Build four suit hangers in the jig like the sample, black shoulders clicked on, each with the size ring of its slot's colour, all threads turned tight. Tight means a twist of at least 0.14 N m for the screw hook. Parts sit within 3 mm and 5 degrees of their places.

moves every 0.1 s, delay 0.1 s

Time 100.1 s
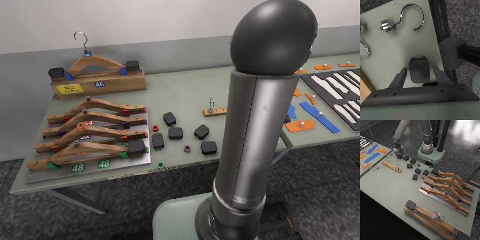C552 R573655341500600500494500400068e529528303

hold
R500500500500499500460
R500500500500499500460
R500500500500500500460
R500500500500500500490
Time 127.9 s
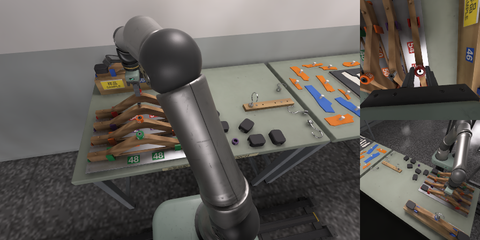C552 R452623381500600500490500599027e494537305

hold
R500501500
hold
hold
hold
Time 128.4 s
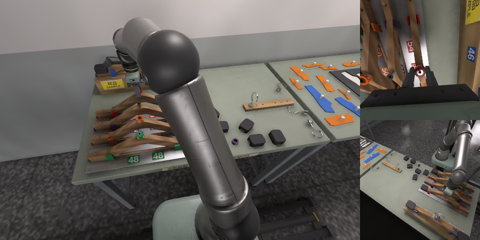C552 R453623381500600500490500599027e494538305

R500500500500500499515
hold
hold
hold
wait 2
R501491500
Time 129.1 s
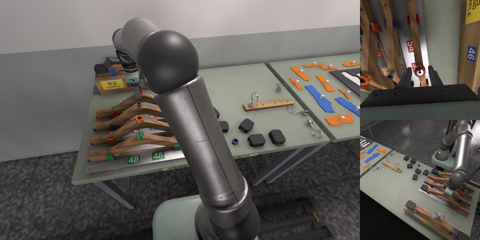C552 R453623381501600500490500599042e493538306

R502482500500501501500
R508480499500505501500
R516484499500508501526
R527491499500513502500
R537500498499517502500
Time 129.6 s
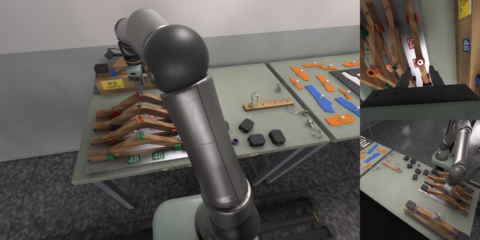C552 R460615381498600500502500600068e499534302

R546510498499519501500
R552517497499520500500
R554520497500520500500
R555521497500520499500
R555521497499521499500
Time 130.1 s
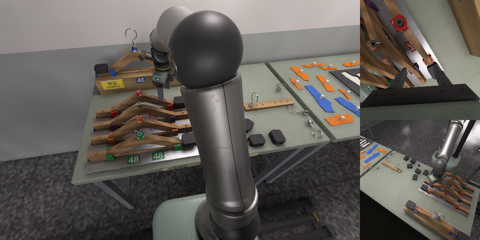C552 R488624379497600500539501592068e508529299

R554522497499521499500
R555522497500520499500e507500503
R555521497500520499500
R554521498500520499500
R554521499500519499500
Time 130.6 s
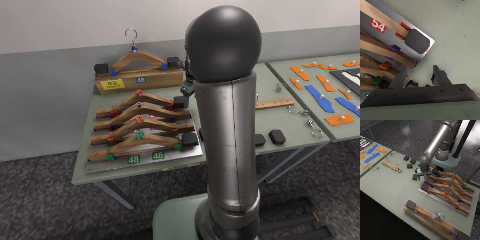C552 R518636378499600500571501570068e513529302

R549520498499518499500
R542518498499516499500
R532514499500512499500
R522509500501508499500
R511504500500504499500
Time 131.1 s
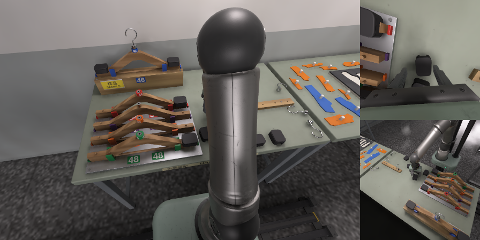C552 R538644377500600500587500549068e517531308

hold
hold
R500500500
R500502500
R500511500
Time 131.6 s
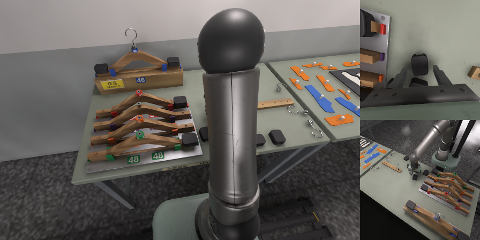C552 R539645377500600499588500548068e517532309

R500520500
R500524500
R500521500
R500513500
hold
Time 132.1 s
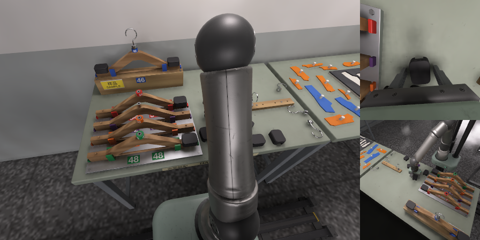C552 R539655377500600499588500548068e517536314

R500500500
R500500500501500500460
R500500500501500500460
R500499500500500500460
R500500500499500500490
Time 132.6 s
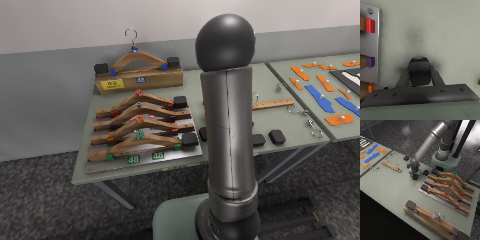C552 R539655377500600500588500548047e517535314

R500500500500500500490
R500500500500500500490
hold
hold
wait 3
R499490500
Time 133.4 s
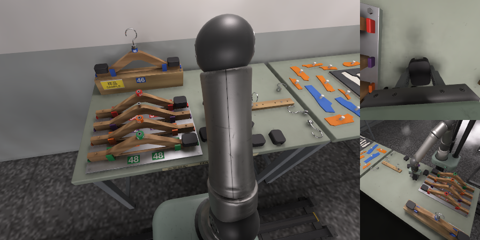C552 R539655377500600500588500548047e517535314

R497479500500499500500e497492488
R490473498500498500500e496489482
R481472497501496501500e497488478
R470471494501493501500
R459472491500491500500
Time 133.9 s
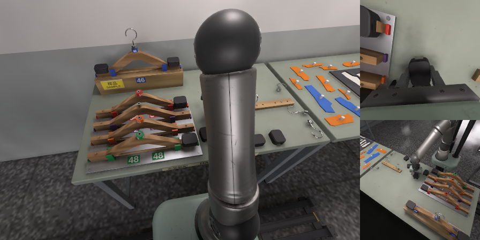C552 R533643376500600501585500552047e516530304

R452471490500490500500
R449470490501489501500
R449469490501489501500
R448469491501489500500
R448470490501489500500
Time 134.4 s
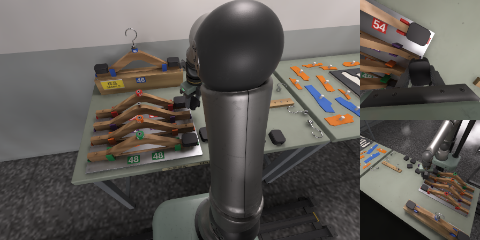C552 R506627371499600502573499568047e514524290

R448471490501488501500
R448473489501487501500
R447477487501487500500
R447482486501485500500
R446487485500483500500
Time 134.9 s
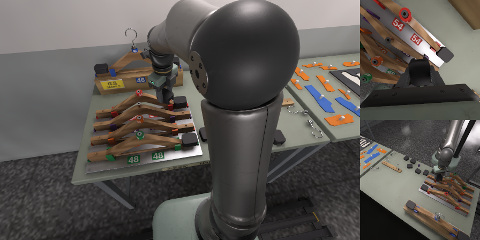C552 R477612364498600504555497584047e512523284

R444492483500482500500
R444498481500481499500e480505500
R446505480500481499500e477507501
R448512479500482499500e477508502
R452519478500483500500
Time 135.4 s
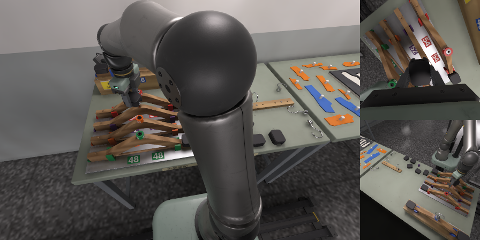C552 R447611354499600503523497597047e501526285

R454525478499484500500
R457532478499486499500
R460536478499487499500
R463536478499488499500
R467533481498489500500
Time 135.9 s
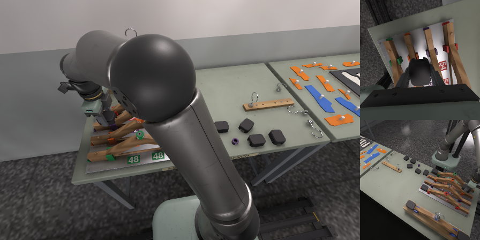C552 R424627342500600502495498600047e486534288

R475525486499492500500
R484516490499494500500
R491507494
hold
hold
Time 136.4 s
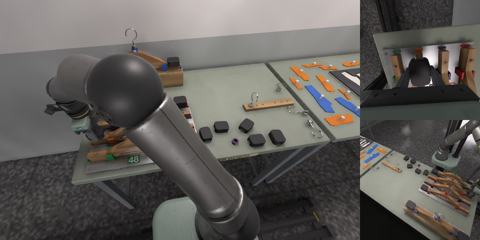C552 R413637336500600500483500599047e480538290

hold
R501508501
R501517500
R500521500
R500520500e491506500
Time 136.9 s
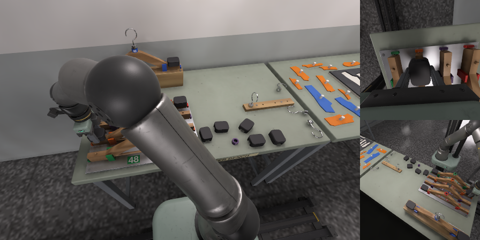C552 R414643336500600500483500599047e478540291

R500519500e492506500
R500516500
R501514500500500500500
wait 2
R501508500
R501503500
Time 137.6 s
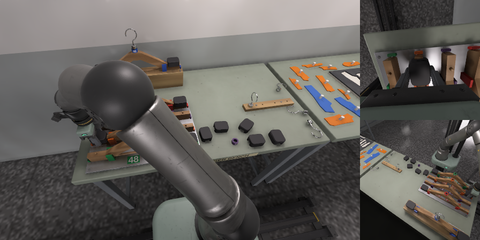C552 R413646337500600500483500599047e476541291

R501497500
R501493500
R501492500
hold
hold
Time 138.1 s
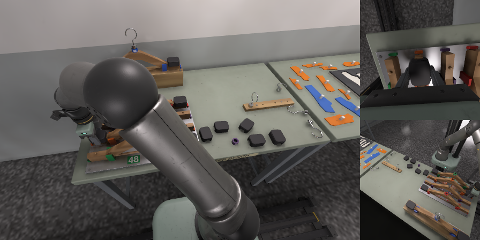C552 R414644336498600500483500599047e478540291

hold
R501503500
R501507500
R501506500
hold
hold
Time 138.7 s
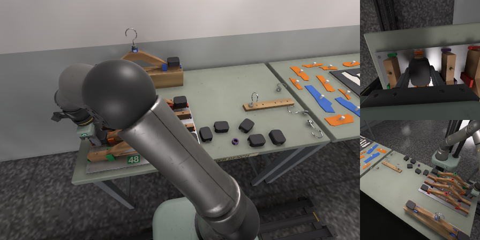C552 R414646336500600500483500599047e477541291

R501500500500500500512
hold
hold
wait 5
R499500500
hold
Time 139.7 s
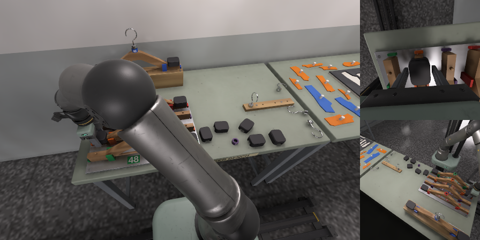C552 R414646336500600500483500599059e477541291

hold
hold
R500490500
R501479501
R507469503
R514464507499500501509
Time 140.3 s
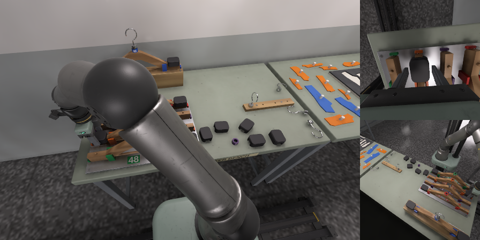C552 R414640337500600500483500599059e480538290

R524460512499501503500
R533460515499501504500
R538461517499501504500
R540464517499500504500
R542471516500500503500
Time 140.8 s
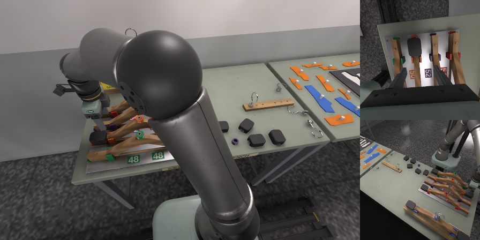C552 R430618344494600499484500599068e498528287

R545478516500501502500
R547487515499501501500
R550496514499500501500
R553505512500500501500
R556512512
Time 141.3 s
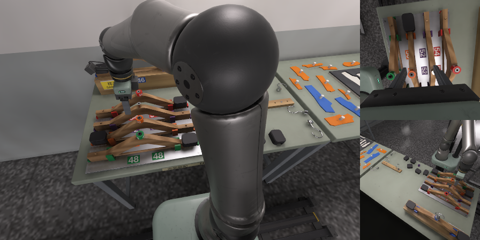C552 R456611352489599498485500599068e513522283

R557515512
R557517511500501499500
R557517509
R557517507
R557516505
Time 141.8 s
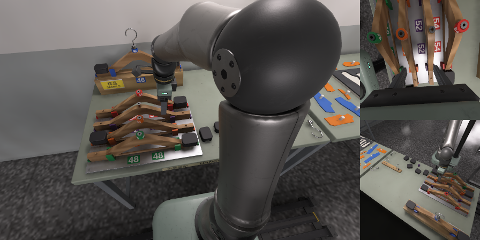C552 R487619358490599499486500599068e521521282

R556516502500500499500
R557516499500501498500
R557516497
R556515494500500498500e505500501
R556515491
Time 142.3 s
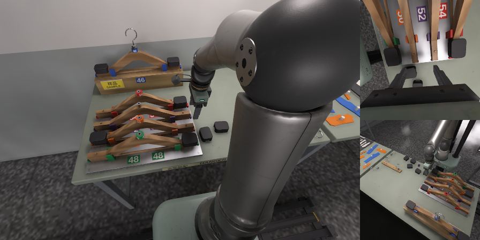C552 R519628358491600499487500599068e526521282

R555515488500500498500
R557515486501501497500
R557515483501500497500
R556514482500500497500
R556514482500500497500
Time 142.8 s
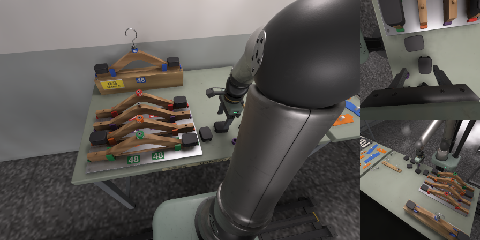C552 R550636350495600500487500599068e531521284

R555514481500500497500
R553513482500501497500
R548513484
R536510487501500498500
R524506492
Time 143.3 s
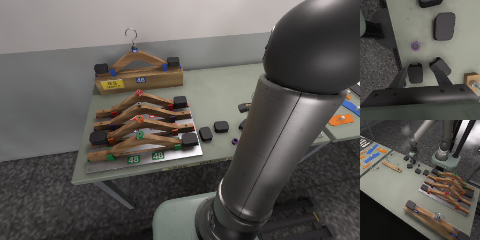C552 R578644340499600500488500599068e536523291

R512502496
hold
R500500500
hold
R499502500
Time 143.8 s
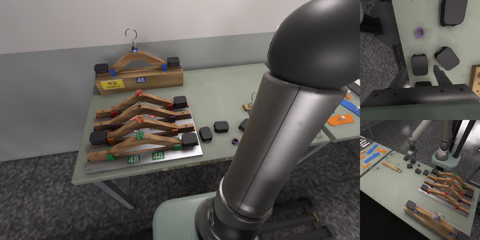C552 R583645339500600500487500599068e537523291

R499511500
R500520499
R500523499
R500522499e502508520
R500513500
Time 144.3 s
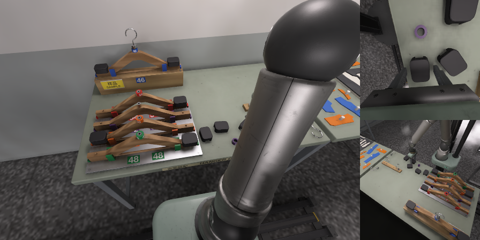C552 R582654338500600500487500599068e539526300

R500504500
hold
R500500500500500500460
R500500500500500500460
R500500500500500500460
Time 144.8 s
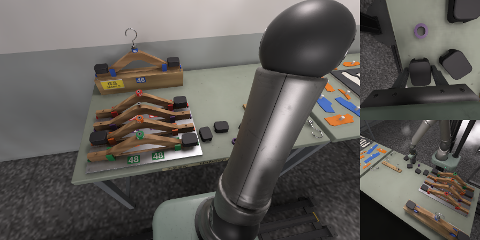C552 R582655338500600500487500599047e539527301

R500500500500500500490
R500500500500500500490
R500500500500500500490
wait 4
R499489501
R497479502
R490474504
R482473507499499501500
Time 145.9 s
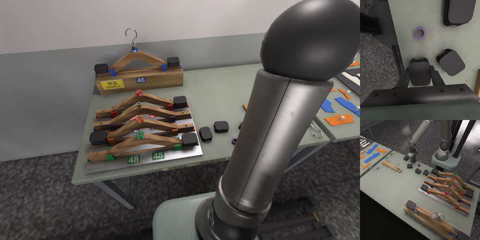C552 R580648339500600500487500599047e536524294

R469473512
R459475516500499502500
R451477519
R448479520
R445481519
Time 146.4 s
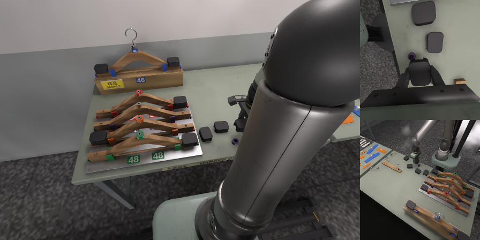C552 R558634348498600500486500599047e531520282

R445483518500499501500
R445488515
R445494511500499500500
R445501506
R446507501
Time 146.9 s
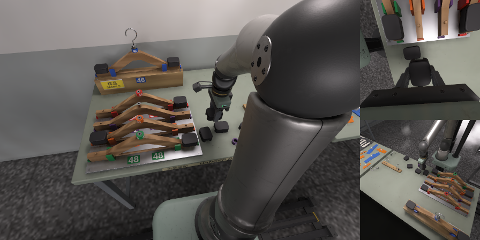C552 R527629355498600500484500599047e527520280

R449513496500499499500
R454516492
R465515492
R477510495500500500500
R489505497
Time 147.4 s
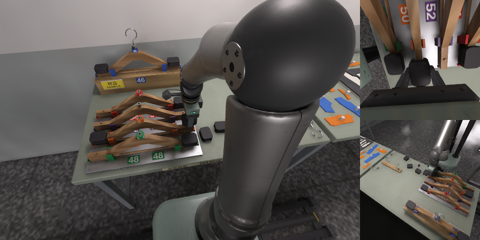C552 R506637352500600500484500599047e521521283

hold
R500500500
hold
R500501500
R500508500
R500516500
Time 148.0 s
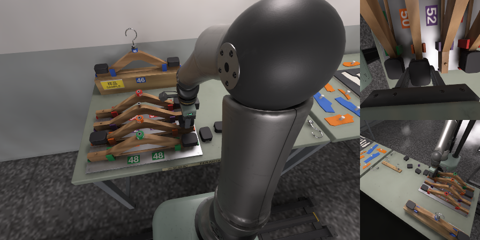C552 R505637352500600500483500599047e520522284

R501520500
R501520500e489505512
R500519500
R499516500
R500514499
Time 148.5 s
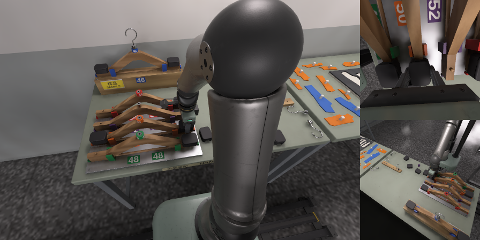C552 R505646352500600500483500599048e516524290

hold
hold
R500508499
R500502499
R500497499
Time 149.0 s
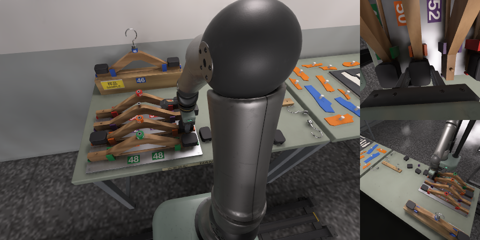C552 R505646352500600500483500599047e516523289

R500492499
R500492499
hold
hold
R500502500
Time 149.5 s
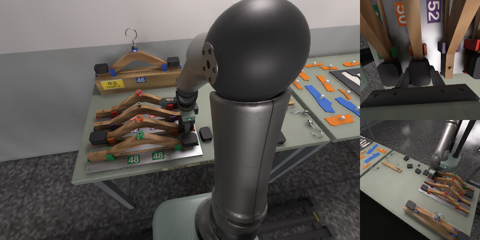C552 R505644352501600500484500599047e517523287

R500506500
R500505500
hold
hold
R500500500500500499512
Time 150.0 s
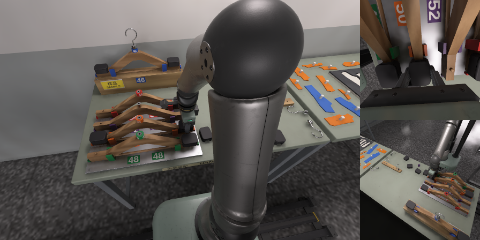C552 R505646352500600500484500599047e516523289

hold
hold
hold
hold
hold
R500491500
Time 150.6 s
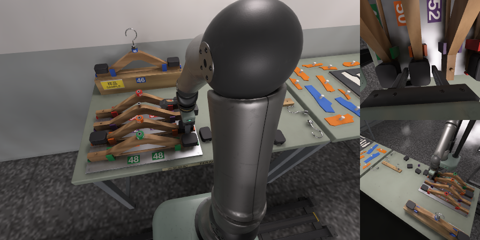C552 R505646352501600500484500599059e516523289

R501481500
R506475500500503501500
R511475500500507503487
R520480500499512504500
R529487499499516504500
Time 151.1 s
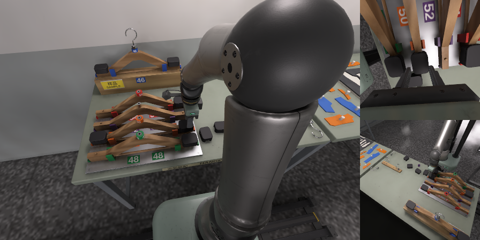C552 R510634352497600500494500600046e523521281

R538498497499517502500
R544507493499517500500
R549513490499518499500
R552515487499520499500
R552517485499522498500
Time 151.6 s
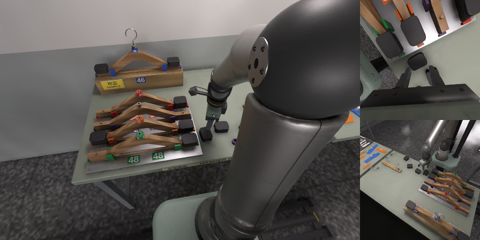C552 R534638348495600500528502596046e528520280

R551517484499522497500
R546516484500521497500
R539514484500520497500
R528511488500515498500
R518507492500510498500
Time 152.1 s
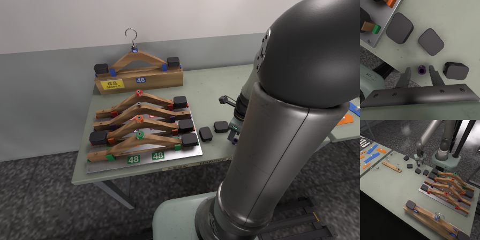C552 R557646339499600500561501579046e531521284

R509503496
hold
R500500500500500500500
hold
R500502500
R500509500
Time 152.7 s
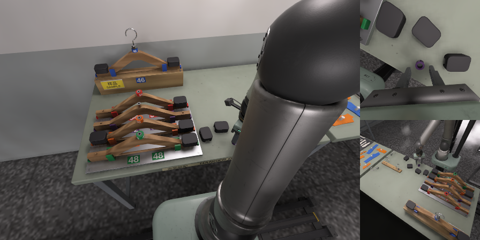C552 R560647338500600500565500576046e531521285

R500517499
R500521499
R500519499e496507521
R500511500
hold
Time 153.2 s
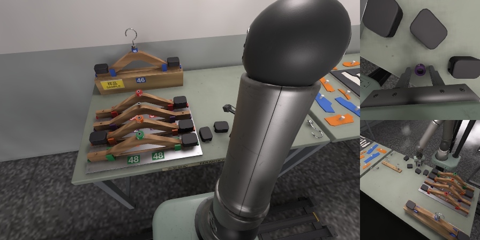C552 R560656338500600500565500576046e529524294

hold
R500500500500500500460
R500500500500500500460
R500500500500500500460
R500500500500500500490
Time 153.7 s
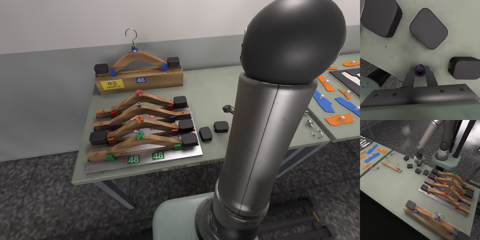C552 R560656338500600500565500576026e529524294

R500500500500500500490
R500500500500500500490
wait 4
R499490500
R495479502500499500500
R486475505500496501500
R476477510499493502500
R463477515498490502500
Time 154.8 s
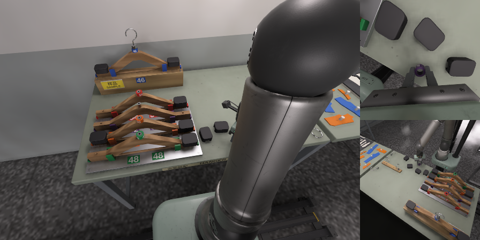C552 R555647340499600500562501579026e529521284

R452476519498488503500
R445476520499487504500
R443477519500487506500
R441478517500487507500
R439478515500487507500
